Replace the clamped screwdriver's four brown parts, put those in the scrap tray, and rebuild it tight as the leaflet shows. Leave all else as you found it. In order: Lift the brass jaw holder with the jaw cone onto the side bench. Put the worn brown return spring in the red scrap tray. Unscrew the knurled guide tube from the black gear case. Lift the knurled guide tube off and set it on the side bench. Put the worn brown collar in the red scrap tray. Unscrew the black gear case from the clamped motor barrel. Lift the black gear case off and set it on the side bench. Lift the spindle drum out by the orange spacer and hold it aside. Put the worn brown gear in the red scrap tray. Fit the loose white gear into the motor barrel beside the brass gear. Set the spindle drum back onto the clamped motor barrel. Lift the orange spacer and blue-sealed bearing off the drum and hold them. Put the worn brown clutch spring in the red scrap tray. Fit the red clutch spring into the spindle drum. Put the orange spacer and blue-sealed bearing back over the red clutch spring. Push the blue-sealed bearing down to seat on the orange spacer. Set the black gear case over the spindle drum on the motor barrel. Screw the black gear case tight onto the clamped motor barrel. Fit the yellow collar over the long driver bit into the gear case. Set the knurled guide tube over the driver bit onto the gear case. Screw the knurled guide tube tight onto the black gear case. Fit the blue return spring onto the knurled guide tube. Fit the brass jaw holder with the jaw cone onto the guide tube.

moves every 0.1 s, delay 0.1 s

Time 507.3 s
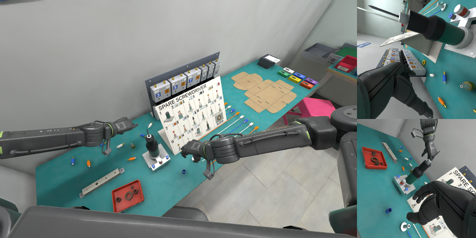C552 R512635303500600500417500556031t513518605i520561605m505561605r492534556l482533550e601563288 L437638341478583550412505453058t512510603i513415605m505464563r491466556l482468550e377560272 E504552

B495522466
B497512482
hold
hold
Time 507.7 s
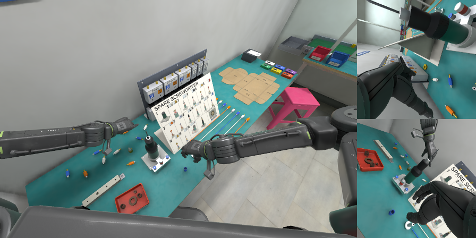C552 R512635303500600500417500556031t513518605i520561605m505561605r492534556l482533550e603563290 L437638341478583550412505452058t512510603i513415605m505464563r491466556l482468550e379560270 E504552

hold
hold
hold
L504513505t501497501i500503500
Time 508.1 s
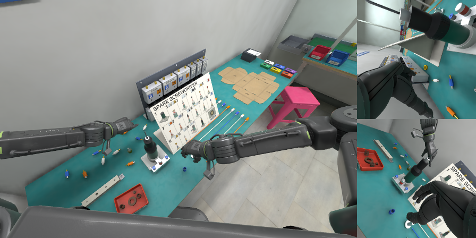C552 R511635303500600500417500556031t513518605i520561605m505561605r492534556l482533550e601563290 L436638341477583550412505453058t512510603i513415605m505464563r491466556l482468550e377560269 E504552

L511526513t501492501i500509500
L517540521501500500500t500488501i500510500
L521546526t500487500i500507499
L524547528t500489500i500508500
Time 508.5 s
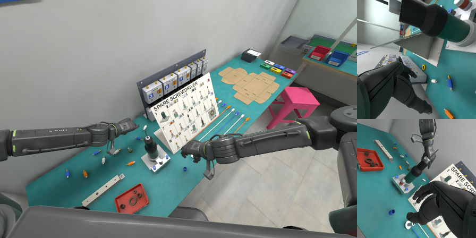C552 R511635303500600500417500556031t513518605i520561605m505561605r492534556l482533550e601563291 L439646345478583551412505453043t513500605i513425606m505464563r491466556l482468550e382567277 E504552

L527544530t500495500i500504500
L529537531t500495500i500504500
L531531532t500498500
L532524533t500493500i500506500m500500498r500500498l500499499e541521532
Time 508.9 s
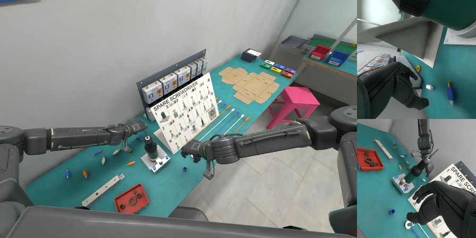C552 R511635303500600500417500556031t513518605i520561605m505561605r492534556l482533550e601563290 L447660355478583551412505453031t513491605i513431606m505464563r491466556l482468550e393578287 E504552

L532519534t500499500i500501500m500499500r500499500l500500501e541517530
L531514533t500496499i500504499m500500499r500499500l501500500
L530511531t500501500i500498500m500500501r500500501l500500501
L528508529
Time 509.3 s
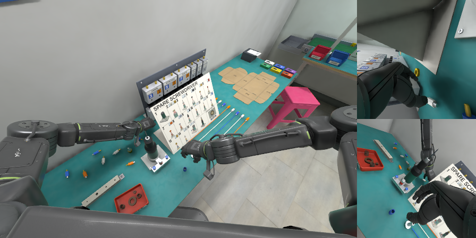C552 R511635303500600500417500556031t513518605i520561605m505561605r492534556l482533550e601563290 L457666366478583551412505453025t513487604i513435605m505463562r492466555l482467550e405582295 E504552

L526506527
L523504526
L522503524
L519502521
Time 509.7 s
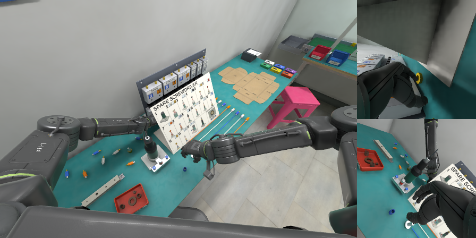C552 R511635303500600500417500556031t513518605i520561605m505561605r492534556l482533550e601563290 L465669375478583551412505453029t513489605i513432606m505463562r492466556l482467550e416585301 E504552

L517502517
L516501515
L514501513
L510500509
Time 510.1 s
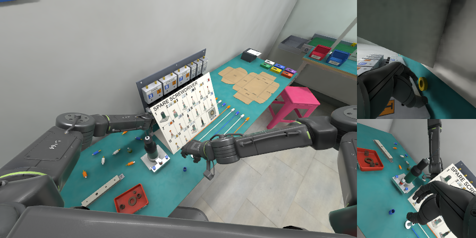C552 R511635303500600500417500556031t513518605i520561605m505561605r492534556l482533550e601563290 L470670381478583551412505453029t513489605i513432606m505463562r492466556l482467550e424586304 E504552

L506499505
hold
hold
hold
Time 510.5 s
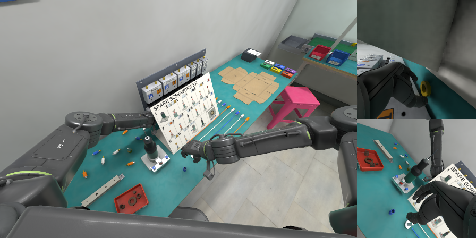C552 R511635303500600500417500556031t513518605i520561605m505561605r492534556l482533550e601563290 L472670383478583551412505453029t513489605i513432606m505463562r492466556l482467550e426586304 E504552

hold
hold
hold
L499500499
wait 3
L499502499
L498506499
L498509499
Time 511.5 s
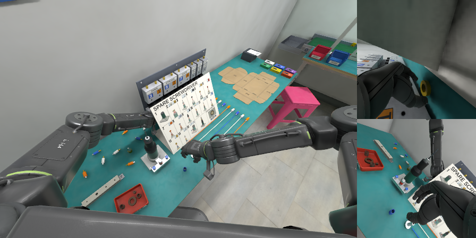C552 R511635303500600500417500556031t513518605i520561605m505561605r492534556l482533550e601563290 L472670383478583551412506453029t513489605i513432606m505463562r492466556l482467550e426587304 E504552

L498509498
hold
hold
L500501499
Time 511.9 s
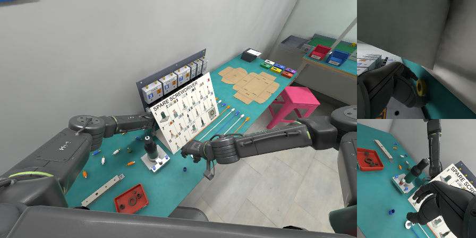C552 R511635303500600500417500556031t513518605i520561605m505561605r492534556l482533550e601563290 L471673383478583551412505453029t513489605i513432606m505463562r492466556l482467550e427589303 E504552

L500500499
hold
Lt500501500
Lt500497500i500502500
Lt501495500i500505500
Lt501495500i500505500
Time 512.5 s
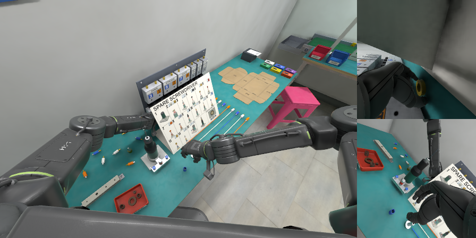C552 R511635303500600500417500556031t513518605i520561605m505561605r492534556l482533550e601563290 L471673383477583551412505453028t512489605i513433606m505463562r492466556l482467550e428589303 E504552

Lt501495500i500506500
Lt501495500i500506500
Lt501495500i500506500
Lt501495500i500507500
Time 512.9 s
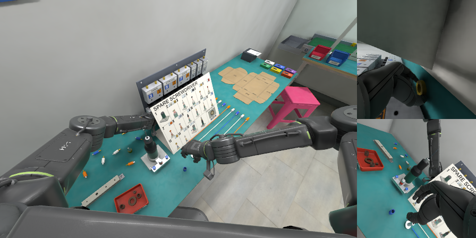C552 R511635303500600500417500556031t513518605i520561605m505561605r492534556l482533550e601563290 L471673383477583551412505453020t512485605i513440606m505463562r492466556l482467550e428589303 E504552

Lt501496499i500505499
Lt501490498i501509497m500500498r500500498l501500498
Lt502487497i502512496m500500497
Lt501491499i501507498r500500497l501500498
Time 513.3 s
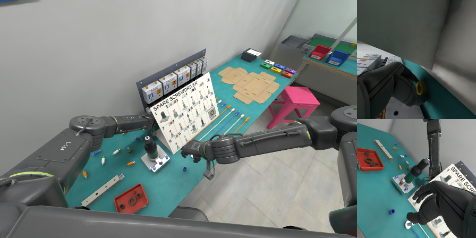C552 R511635303500600500417500556031t513518605i520561605m505561605r492534556l482533550e601563290 L471673383477583551412505453018t512484604i513442605m505463561r492466555l482467549e428589303 E504552

Lt501493499i500505499m500500497l501500498
Lt501494499r500500498l500500498
Lm500500497r500500498l500500498
Lr500500498
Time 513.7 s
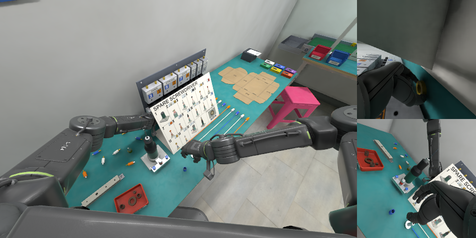C552 R511635303500600500417500556031t513518605i520561605m505561605r492534556l482533550e601563290 L471673383477583551412505453019t512484604i513442605m505463558r492466552l482467547e428589303 E504552

hold
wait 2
L498496495t501490499i501510498m500499499r500499499l500499499
L496493491t501489498i501511497m500500498r500499498
L490492484t501488498i502512497m500500498l500499498
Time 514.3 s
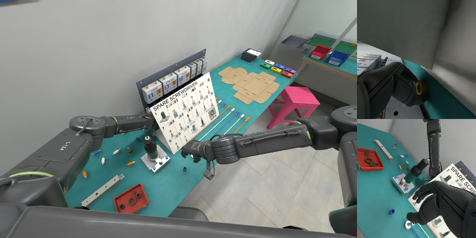C552 R511635303500600500417500556031t513518605i520561605m505561605r492534556l482533550e601563290 L471673382478583551412505453018t512483604i512442605m505463556r492466550l482466545e426589303 E504552

L484492478m500500498r500499498
L477493472
L472495468t501487497i502513497m500499499l500499499
L469497466t501484497i502515496r500499499e461495481
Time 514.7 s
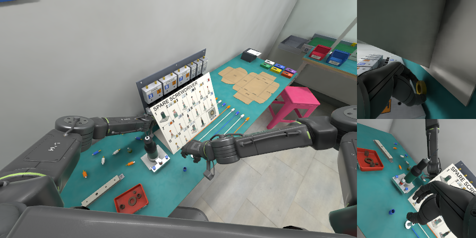C552 R511635303500600500417500556031t513518605i520561605m505561605r492534556l482533550e601563290 L466670376477583551412505453018t512483604i513442605m505463553r492465548l482466544e415587299 E504552

L469498465t501482496i502518495
L472500465t501480495i502520494
L476501465t502478494i503522493
L481502469t502475493i504524491
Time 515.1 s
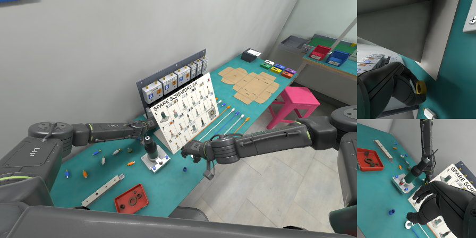C552 R511635303500600500417500556031t513518605i520561605m505561605r492534556l482533550e601563290 L457670365477583551412506453018t512483604i512443605m505462553r492464547l482465543e404586292 E504552

L486505473t502479494i504521493
L491507480t501481495i503518494
L495508486t500489498i502511497m500500499
L498507491
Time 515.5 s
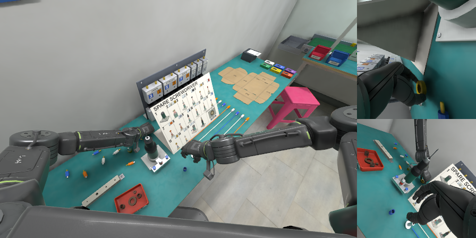C552 R511635303500600500417500556031t513518605i520561605m505561605r492534556l482533550e601563290 L453672357478583551412506453018t512483604i513442605m505462553r492464547l482465543e399587287 E504552

Li502512497
hold
L500500499
hold
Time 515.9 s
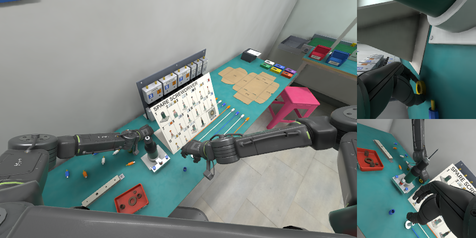C552 R511635303500600500417500556031t513518605i520561605m505561605r492534556l482533550e601563290 L452673356478583551412506453018t511483604i513442605m505462552r492464547l482465543e399588286 E504552

hold
Lt503485497i502515496m500500501e501503498
Lt503482496i502518495e499511490
Lt503480495i502520494e499519483
Lt503482496i503517495e499524478
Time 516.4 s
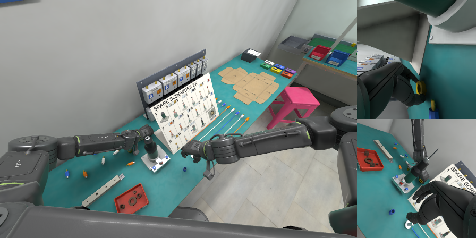C552 R511635303500600500417500556031t513518605i520561605m505561605r492534556l482533550e601563290 L452674356478583551412505453018t511483604i512443605m505462553r492464547l482465543e399589286 E504552

Lt503480495i503519494e501526476
Lt504477494i504521493e503526475
Lt504475492i504524491e505526475
Le507527475
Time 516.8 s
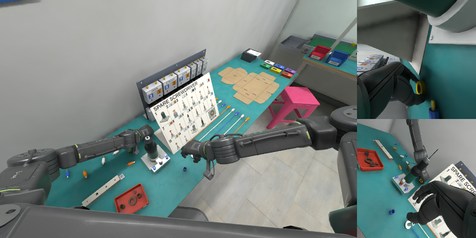C552 R511635303500600500417500556031t513518605i520561605m505561605r492534556l482533550e601563290 L452673356478583551412506453017t511482604i516443606m505462553r492464547l482465543e399598277 E504552

Le509526476
Lt504477493
hold
Lt507477493i497524490
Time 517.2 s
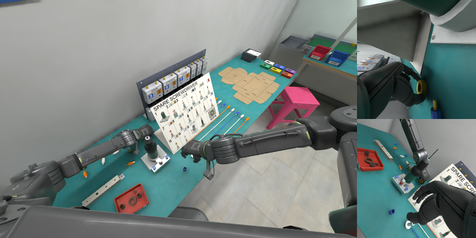C552 R511635303500600500417500556031t513518605i520561605m505561605r492534556l482533550e601563291 L452673357478583552412506453016t510481604i520443606m505462553r492464547l482465543e401604271 E504552

hold
hold
Lt506478494i504521493
Lt505476493i504523492
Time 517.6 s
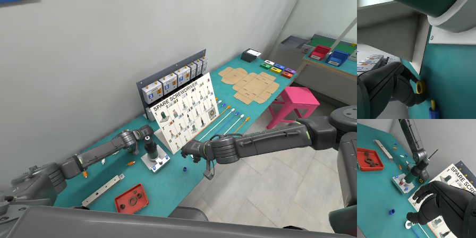C552 R511635303500600500417500556031t513518605i520561605m505561605r492534556l482533550e601563290 L452673356478583551412506453017t512482604i512443605m505462553r492464547l482465543e401604271 E504552

L500499499
hold
hold
hold
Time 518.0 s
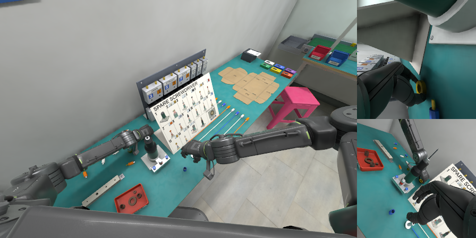C552 R511635303500600500417500556031t513518605i520561605m505561605r492534556l482533550e601563290 L452673356478583551412505453017t513482604i512443605m505462553r492464547l482465543e401604270 E504552

hold
hold
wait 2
L500500499t502483496i503517495
L500501499499499500500t501495499i501505499
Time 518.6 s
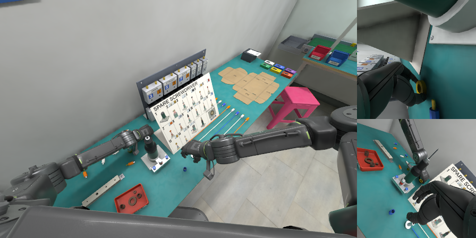C552 R511635303500600500417500556031t513518605i520561605m505561605r492534556l482533550e601563290 L452673356478583551412506453018t513482604i512443605m505462553r492464547l482465543e401604270 E504552

L500500500494498497500t500501500i500499500
L500498501489496494500i500499500
L499497503483495491500t501502500i500499500
L498496503478493489500t501503500i500499500
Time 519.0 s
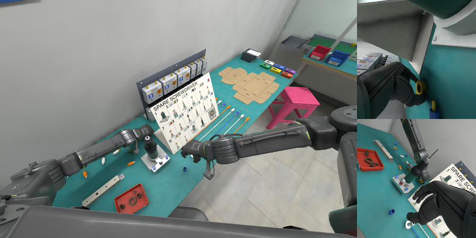C552 R511635303500600500417500556031t513518605i520561605m505561605r492534556l482533550e601563290 L452673356480588543414505449021t512484604i512440606m505462553r492464547l482465543e400601274 E504552

L498496503475491486500t501506500i500494499m500501502r500500501l500500501
L497496503474490484500t501508500i500493499m500501505l500502502
L496496504474488483500t500504500i500495500m500500505r500502505l501503503
L497496504474487482500t500501500m500500505r500501503l500501503
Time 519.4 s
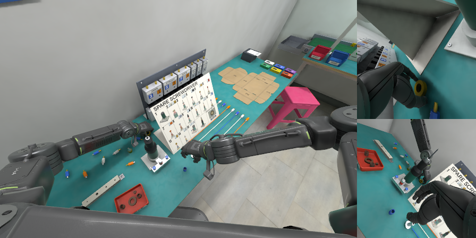C552 R511635303500600500417500556031t513518605i520561605m505561605r492534556l482533550e601563290 L452673356492598516420503440030t513490604i512433605m505463557r492465549l482467545e400592284 E504552

L498497504475487481500t500498500m500500504r500502504l500500503
L499498503476488481500m500501504l501501502
L499500502479489481500r500501503l501501502
L499500501482490483500m500500501
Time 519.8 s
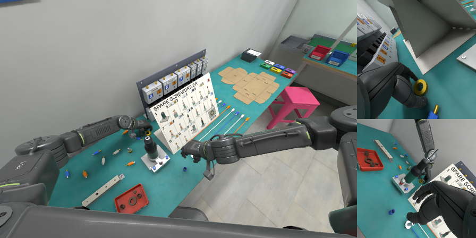C552 R511635303500600500417500556031t513518605i520561605m505561605r492534556l482533550e601563290 L451673357511599490429500429028t513489604i512433606m505464562r492467553l482468548e404593287 E504552

L500500500488492488500l500500501
Lr500499501
hold
Ll500499501
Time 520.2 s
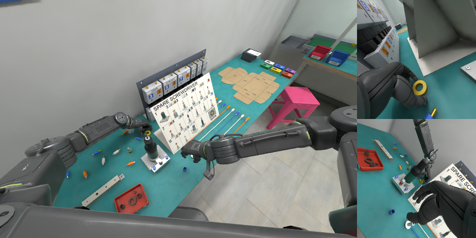C552 R511635303500600500417500556031t513518605i520561605m505561605r492534556l482533550e601563290 L451673357522596481434500425028t513489604i512433606m505463562r492466555l482468549e406595287 E504552

hold
hold
Lt500495500i501505500
L500500499
Lt500495500i500506500
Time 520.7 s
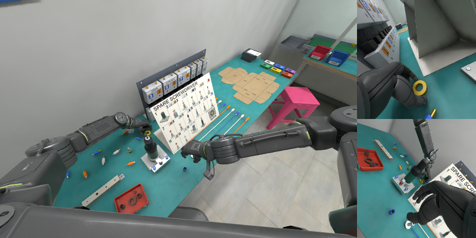C552 R511635303500600500417500556031t513518605i520561605m505561605r492534556l482533550e601563290 L452673357522596481434500425024t513486604i513435606m505463562r492466555l482467550e407595287 E504552

Lt500496500i500506500
Lt500501500i500501500
Lt500494499i501507498l500500499
Lt501487498i502513497m500500497r500500497l500500498
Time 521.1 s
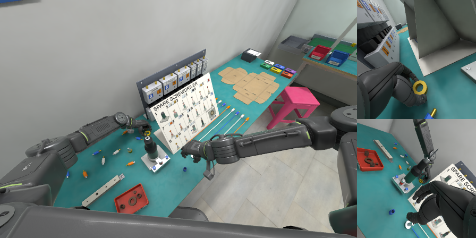C552 R511635303500600500417500556031t513518605i520561605m505561605r492534556l482533550e601563290 L451673357522596481434500425021t513484604i513439605m505463562r492466555l482467550e407595287 E504552

L501498499t501481496i502517495
L501490499m500500497l501500498
L500479499t501487498i501512498m500500497r500500498l501499498
L499463497500502500500t500492499i500507499r500500498
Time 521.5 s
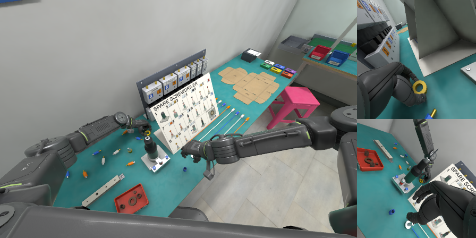C552 R511635303500600500417500556031t513518605i520561605m505561605r492534556l482533550e601563290 L452671357522596481434500425018t513483604i513440605m505463558r492466552l483467547e405594287 E504552

L497450493500505500500i500508498m500500497r499500498l500500498
L493441486500507500500t501490498i501511498r499500498l500500498
L489436478500509500500t501487497i502512497m500500498r500500498
L486436471500509499500t501485497i502514497m500500498r500499498l500500498
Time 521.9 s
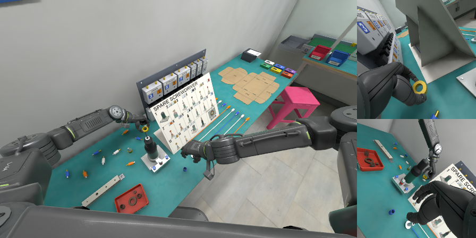C552 R511635303500600500417500556031t513518605i520561605m505561605r492534556l482533550e601563290 L450655354520596480430500429019t513483604i513440605m505463555r492466549l482466545e395586284 E504552

L485437465500510499500t501484496i502516496r500499498e463464476
L487438461499510499500t501482495i502518495m500499498l500499499e466463475
L490439459499510500500r500499499l500499499
L496440458499510500500t501483496
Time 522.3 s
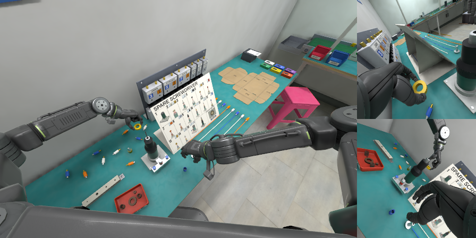C552 R512635303500600500417500556031t513518605i520561605m505561605r492534556l482533550e601563290 L446636343519596478423501436018t513482604i513440605m505462553r492465548l482465543e384574276 E504552

L502440457499510500500r500499499
L512441458499510500500
L522443460499510499500
L534448464499510499500
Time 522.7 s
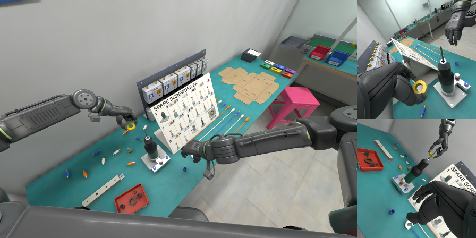C552 R512635303500600500417500556031t513518605i520561605m505561605r492534556l482533550e601563290 L448618331516596477417500444018t513482604i513440605m505462553r492464547l482465543e378565269 E504552

L543453468499510499500
L547462474499509500500
L546473480499508500500
L536489486499506500500
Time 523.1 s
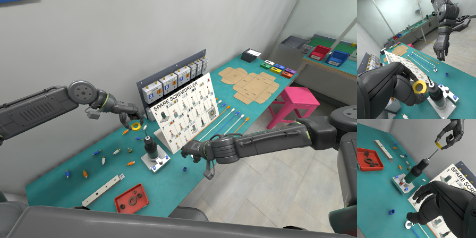C552 R511635303500600500417500556031t513518605i520561605m505561605r492534556l482533550e601563290 L461605322514596475412500452018t513482604i513440605m505462553r492464547l482465543e380564273 E504552

L525502491500504500500
L513506494
L506505496
L502502498500501499500
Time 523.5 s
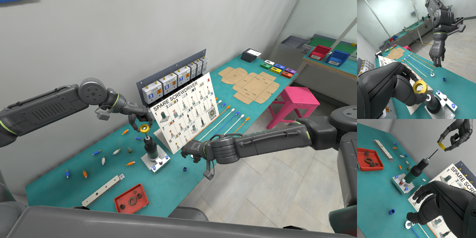C552 R511635303500600500417500556031t513518605i520561605m505561605r492534556l482533550e601563290 L467605320513596474410500456018t513482604i513440605m505462553r492464547l482465543e382566276 E504552

hold
hold
hold
L501511498
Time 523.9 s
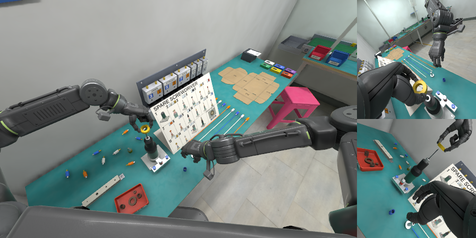C552 R511635303500600500417500556031t513518605i520561605m505561605r492534556l482533550e601563290 L467606320513596474410500456018t513482604i513440605m505462553r492464547l482465543e382566276 E504552

L500523497
L500534497e501507499
L500538498
L500536498
